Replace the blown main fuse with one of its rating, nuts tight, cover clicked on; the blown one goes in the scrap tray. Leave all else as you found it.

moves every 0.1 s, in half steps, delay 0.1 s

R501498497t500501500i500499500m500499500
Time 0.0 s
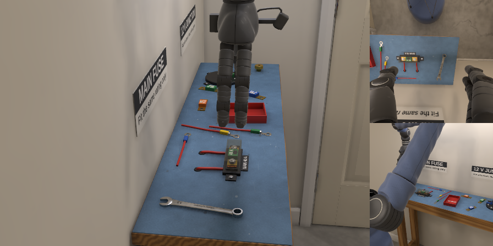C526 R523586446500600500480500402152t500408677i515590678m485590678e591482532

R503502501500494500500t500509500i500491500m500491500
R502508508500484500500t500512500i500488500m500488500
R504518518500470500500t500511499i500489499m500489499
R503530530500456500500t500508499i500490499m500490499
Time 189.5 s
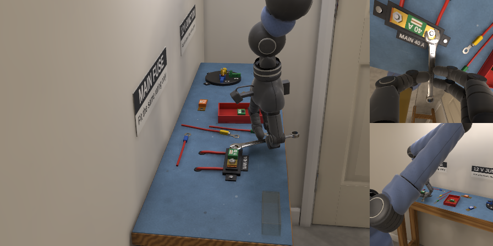C526 R547633488508599515486486598005t500486659i515513660m485514661e590496557

R502500468502536499500
R500500468502534499500t500515490i500485491
R500498468500532500500m500483489
R499498471500530500500
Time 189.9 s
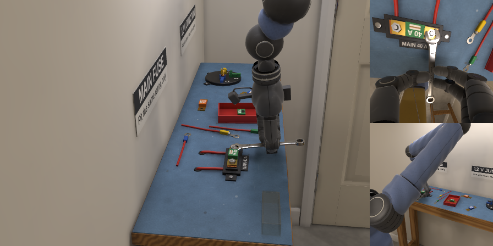C526 R547634482512598514511485598005t500486659i515514660m485514661e586498554

R499498477500524500500t500516489i500483490m500482488
R500498487500510500500
R501498497500496500500
R503498503500488500500t500517488i500482489m500481487
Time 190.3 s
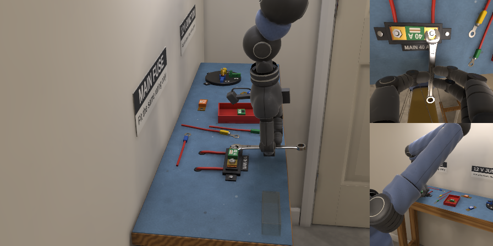C526 R547633480513598512522485596005t500486659i515514661m485514661e584500554

R504498505500486500500
R503498503e504494499
hold
R501498497
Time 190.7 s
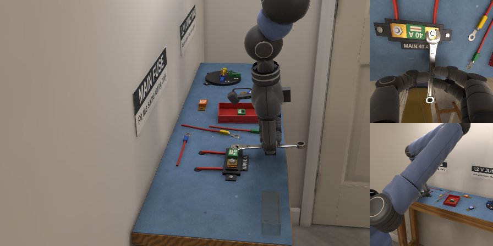C526 R547634481512598513516485598005t500486659i515514661m485513661e585499554

hold
hold
R503498501500494500500
R503498503500490500500
R505498503
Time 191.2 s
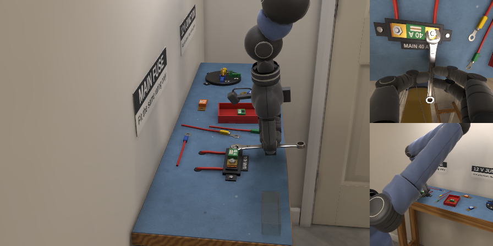C526 R547634481512598513515485598005t500486659i515514661m485513661e586499554

R508498499
R512498498
R512496498
R515494500
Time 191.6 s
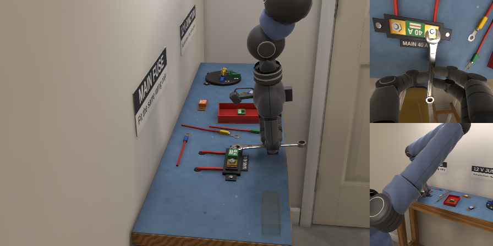C526 R548634482512598513512485598005t500486659i515514661m485513661e586498555

R513494502500494500500
R507494523498472501500
R500494546497446499500
R495496556497436499500
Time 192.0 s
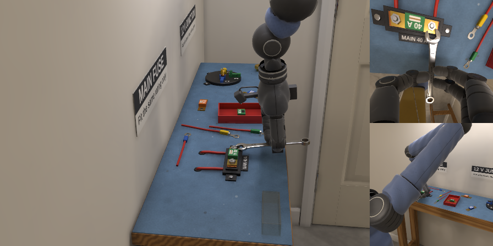C526 R550633484510599514503486599005t500486659i515514661m485513661e588497557

R487498552500436500500e528482521
R480496548501436502500e526482515
R477496541501440502500e522488516
R484496522500462500500
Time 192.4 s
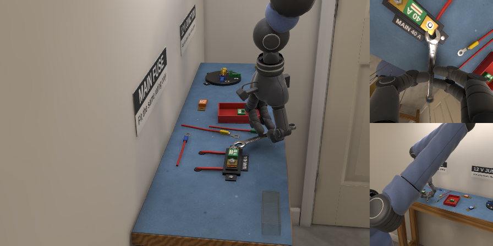C526 R548633495505599516463487592005t500486659i515514661m485513661e595493562

R490498503500486500500
R491498499501490502500
R487498506503484501500
R481498514501474502500
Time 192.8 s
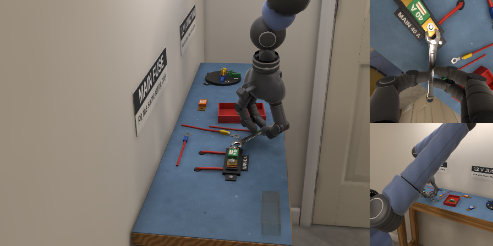C526 R544633499501599516442487580005t500486659i515514661m485513661e596493563

R478498515500466500500
R479496513500466500500
R482496508501474502500
R489496499501486502500
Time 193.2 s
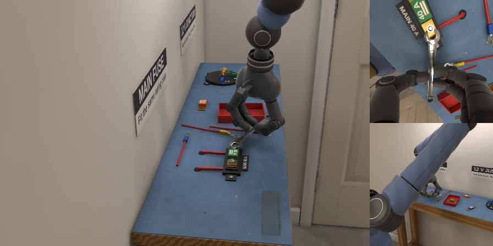C526 R540633503497599516424487564005t500486659i515513660m485513661e597492564

R496496493
R499498490500500500500
R500498487500502500500
R506500486501512502500e493500490
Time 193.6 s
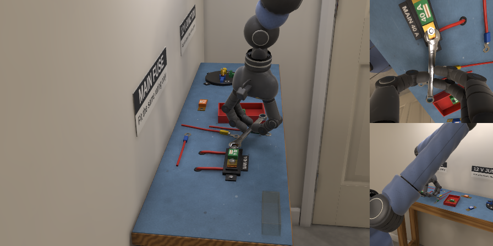C526 R538633502496599516420487558005t500486659i515513661m485513661e597492564

R514500485501524502500
R518500484503528501500
R518498484503526501500
R518498484501526502500i500482488m500480486
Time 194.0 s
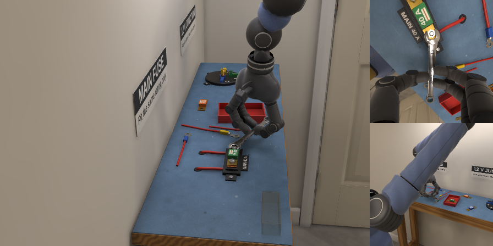C526 R540633500497598517428486568005t500486659i515513661m485514661e595492561

R517498482500526500500
R517498480500526500500
R517498480500526500500
R515498481500526500500
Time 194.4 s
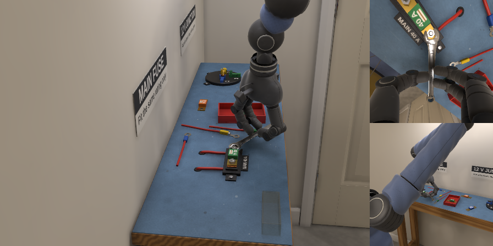C526 R542634498500598518441485580005t500486659i515513661m485514661e594493560

R514498479500524500500
R514498479500524500500
R514498477500526500500e491506492
R512498477500524500500
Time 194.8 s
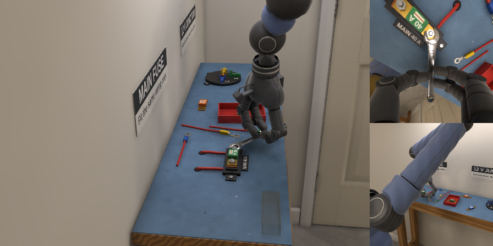C526 R544634495502598518455485588005t500486659i515513661m485514661e592494559

R512498477500522500500
hold
R507498489500508500500
hold
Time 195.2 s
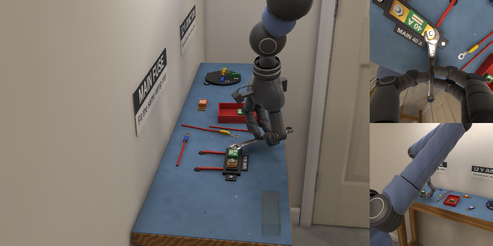C526 R545634492505598518467485593005t500486659i515514661m485514661e591494557

hold
R508498485500512500500
R510498478500520500500
R509498476500524500500
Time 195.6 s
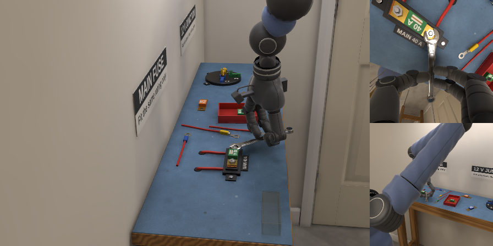C526 R546634492505598517470485594005t500486659i515514661m485514661e591495557

R507496477500524500500
R507496481
R506498486
Rt500516489m500478485
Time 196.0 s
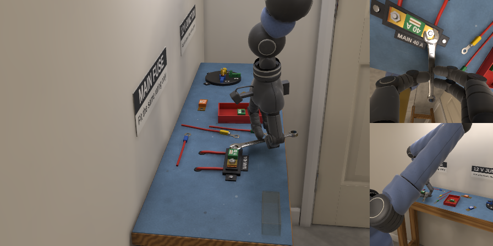C526 R546634489508598517483485597005t500486659i515514661m485515661e589496556

Rt500518486i500483489m500480488
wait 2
R503496495498496501500
R501496502498488501500
R500496506500482500500
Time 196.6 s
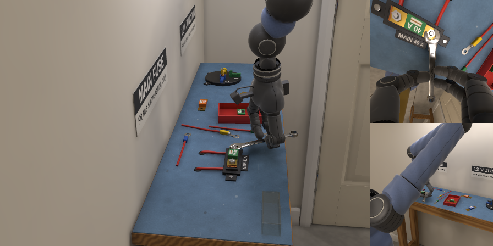C526 R546634489507598517480485597005t500487659i515514661m485515661e589496556

R499498509501482502500
hold
R501498502500496500500
hold
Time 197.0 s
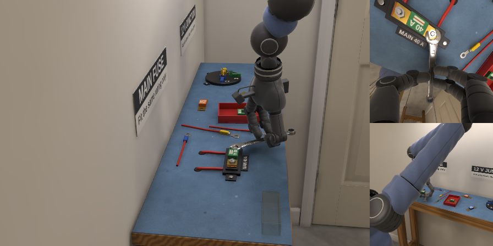C526 R546634491505598517470485594005t500487659i515514661m485514661e590495557

hold
hold
R504496501500498500500
R506496505500496500500e504496505
R508496506e504496505
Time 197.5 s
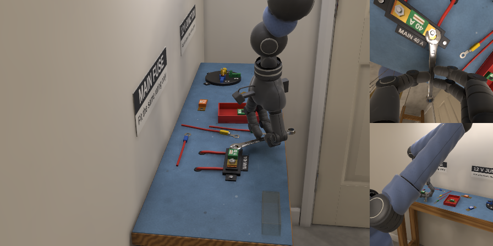C526 R546634491505598517469485594005t500487659i515514661m485514661e591495558

R510496505e504500507
R512496505
R511494503
hold
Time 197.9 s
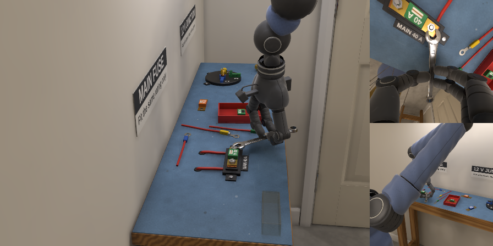C526 R548633493505598517468485594005t500487659i515514661m485514661e592494559

hold
R502498499
hold
hold
hold
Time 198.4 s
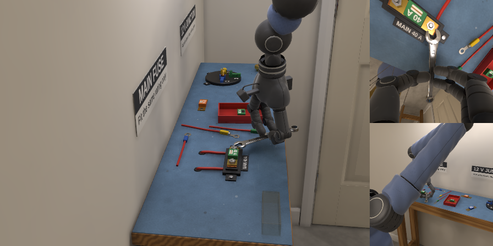C526 R549633493505598517468485594005t500487659i515514661m485514661e593494559

R501488497
R500480494500502500500
R496476482500516500500
R490480468500532500500
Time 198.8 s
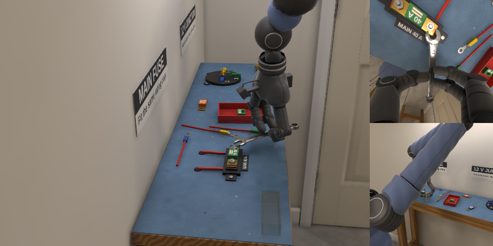C526 R549631493505598517470485594005t500487659i515514661m485514661e593493559

R484488450500546500500
R480496437500556500500e464522467
R478498431500560500500e462526466
R478498431500562500500e462532472
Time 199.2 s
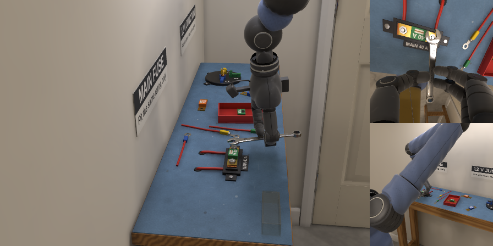C526 R545629482511598514505485599005t500487659i515514661m485514661e588495554

R478498431498562501500e464536478
R478498431498562501500
R480498431498562501500
R481498433500560500500
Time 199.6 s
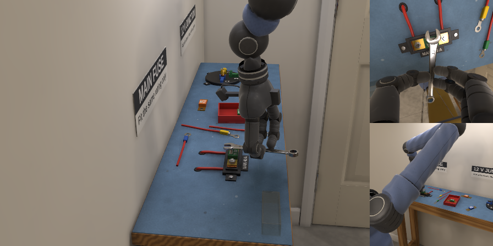C526 R540629467516598507549486586005t500487659i515514661m485514661e581502548

R481498435500558500500
R482498436498556501500
R487500452499544503500
R490502468501532502500
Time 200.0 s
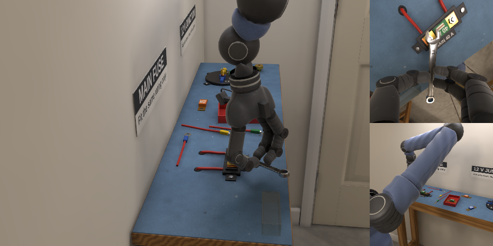C526 R535629454517598499580486558005t500487659i515514661m485514661e574510545

R495500478500520500500e492512494
R500502487498510501500
hold
R501500497
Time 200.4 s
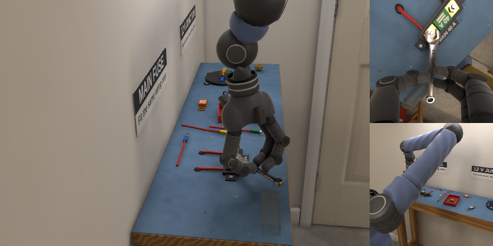C526 R534630450516599497587487547005t500487659i515514661m485514661e572513543

R501498497500500500500
hold
hold
R518500498500484500500
R535502499500468500500
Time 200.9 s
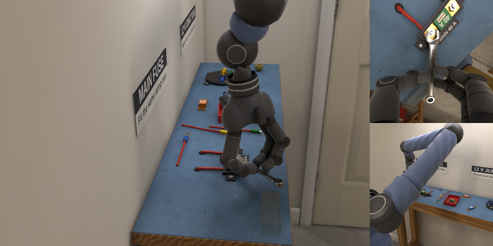C526 R534630450517599497587487548005t500487659i515514661m485514661e572513544

R537508503501466502500
R527512506501470502500
R513510507502482499500
R499504504502496499500
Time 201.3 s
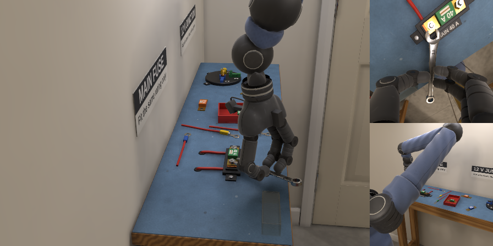C526 R541633451516599501573487567005t500487659i515514661m485514661e573511543

R491500497500508500500
R484498488500516500500
R480496483500528500500t500518487i500481488m500482489
R475496481500536500500
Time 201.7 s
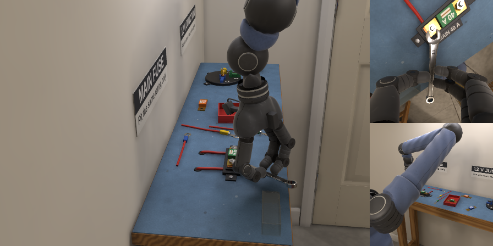C526 R538633451517599500578487561005t500487659i515514661m485514661e572512542

R474498485500534500500e490518501
R478498490500528500500
R486498496
R490498503501504502500
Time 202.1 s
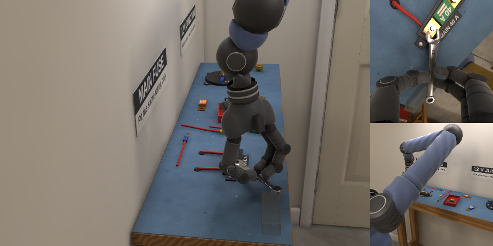C526 R534633448517599496590486541005t500487659i515514661m485514661e570516543

R494498506
R494498506500502500500
R485498499500518500500
R476500491500536500500
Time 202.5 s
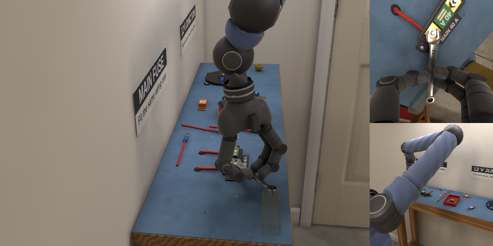C526 R532633449516599495592486538005t500487659i515514661m485514661e570516544

R469500489500546500500
R463498491500550500500
R464498493501550502500e493526511
R465498496501548502500e495522512
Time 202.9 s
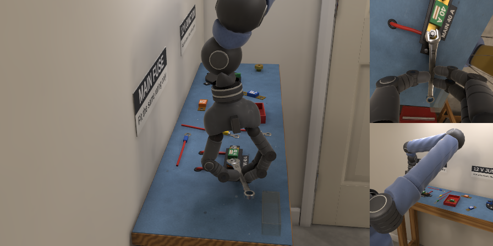C526 R525633447514599491599486505005t500487659i515514661m485514661e568522546

R468498500498544501500e495526516
R469498501498542501500e495526516
R470498503500540500500e497522516
R472498505499538498500e497522516
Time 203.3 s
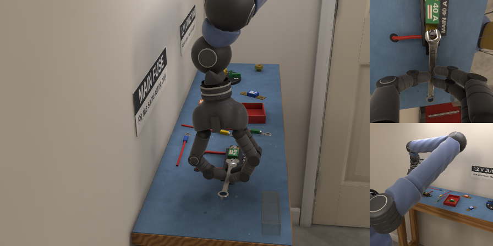C526 R518634448511599487595486473005t500487659i515514661m485514661e568526548

R475498506497534499500
R475498508498534501500
R476496510499532503500
R478496509499532503500
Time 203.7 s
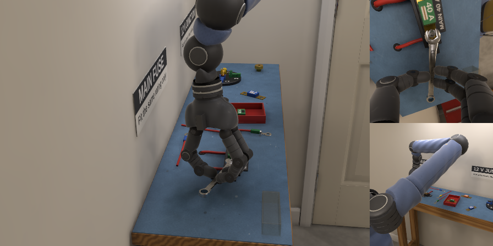C526 R513634450509598484585485450005t500487659i515514661m485514662e567530551

R480496510501530502500
R480496510501528502500
R482496510500526500500
R483496512498526501500
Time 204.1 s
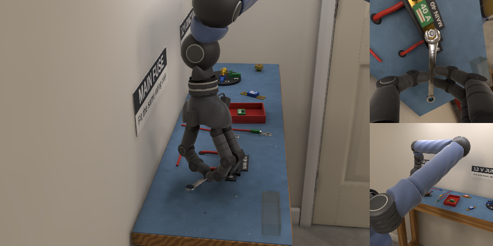C526 R510634452505598483574485434005t500487659i515514661m485514662e567532554

R483496512499526503500
R483496514501526502500e504504513
R483496514501524502500
R485496513501524502500
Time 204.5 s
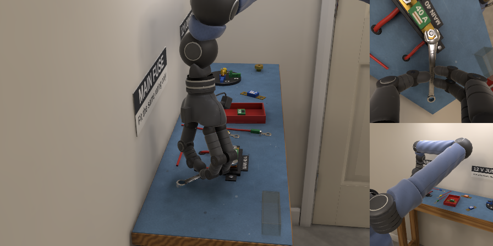C526 R507634455502598482561484422005t500487659i515514661m485515662e568534557

R486496515501526502500
R485496517501526502500
R486496517501522502500
R488496514501520502500
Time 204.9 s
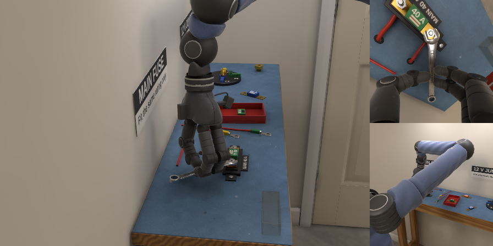C526 R505634457499598482547485413005t500487659i515514661m485515662e569535560

R491496511501514502500i500482490m500480488
hold
hold
R492496509502510499500e504490501
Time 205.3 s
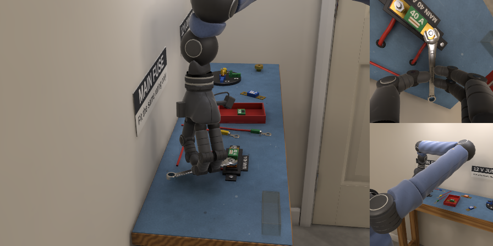C526 R504634459497598482541485410005t500487659i515514661m485515662e569536561

R490496514502518499500e507484502
R490496516501520502500e511482509
R491496518501520502500e509486508
R491494518501518502500e506492506
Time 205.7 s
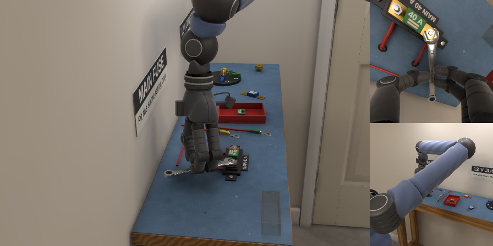C526 R503634460495598482532484407005t500488659i515514661m485516662e571534562

R492496515500516500500
hold
R494496508
R494496508503504501500
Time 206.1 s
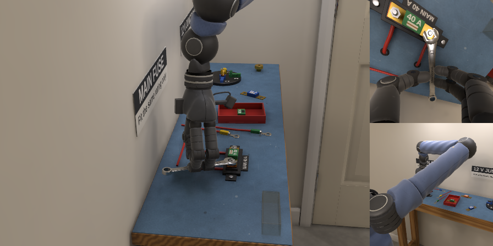C526 R503634462495598482525484405005t500488659i515514661m485516662e572533563

hold
hold
R496496501501494502500
R498496494501486502500
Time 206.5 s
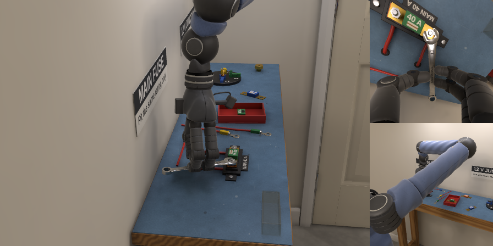C526 R503634462494598483525485405005t500488659i515515661m485516662e572533563

R501496489502482499500
R502498487502480499500
R503498489501486502500
hold
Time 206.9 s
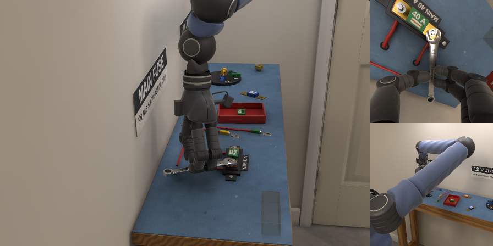C526 R503634460497598482537485408005t500487659i515515661m485515662e571532560

hold
hold
hold
R500498500500502500500
R501498502500504500500i500481488
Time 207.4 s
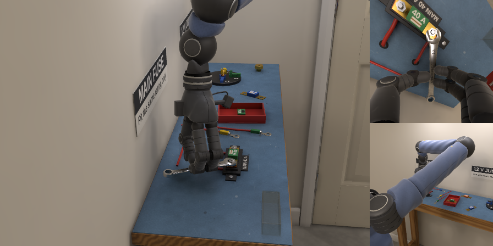C526 R503634460496598482538485409005t500487659i515515661m485515662e571531560

R498498501
R497498497
R493496492
R489496491
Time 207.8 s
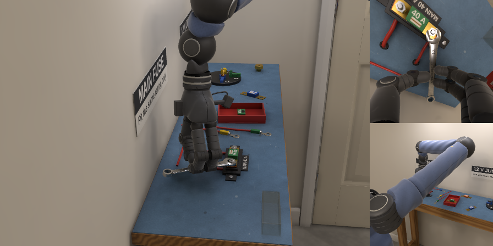C526 R503634460496598482536485408005t500487659i515515661m485514662e571532560

R488496489
R491494490
hold
hold
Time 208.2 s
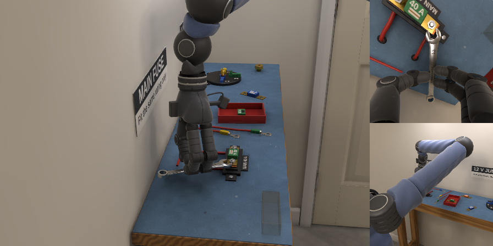C526 R500633458496598482536485408005t500487659i515514661m485514662e570532558

hold
hold
R501488497
R501478496500496500500
